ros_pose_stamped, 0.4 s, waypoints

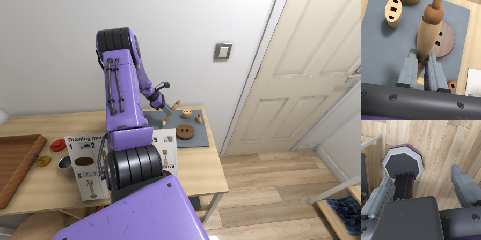R 435 -300 371, 0 0 -100, 0 -100 0, 94. L 324 638 144, 51 -28 -81, -36 -93 8, 16. Base. Head 62 47. Camera 87 71 722, 32 61 -73, 88 -47 0
right_pose: {position: {x: 0.4346, y: -0.3003, z: 0.3714}, orientation: {x: -1.000, y: 0.000, z: 0.000, w: 0.000}}
right_gripper: {position: 0.0940}
left_pose: {position: {x: 0.3238, y: 0.6384, z: 0.1443}, orientation: {x: 0.938, y: -0.164, z: 0.291, w: 0.096}}
left_gripper: {position: 0.0162}
base: {forward: 0.0000, left: 0.0000, turn_left: 0.000}
head: {pan: 1.082, tilt: 0.813}

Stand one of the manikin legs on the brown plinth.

right_pose: {position: {x: 0.4350, y: -0.3002, z: 0.3709}, orientation: {x: -1.000, y: 0.000, z: 0.000, w: 0.000}}
left_pose: {position: {x: 0.3366, y: 0.5776, z: 0.1638}, orientation: {x: 0.842, y: -0.138, z: 0.506, w: 0.123}}
left_gripper: {position: 0.0000}
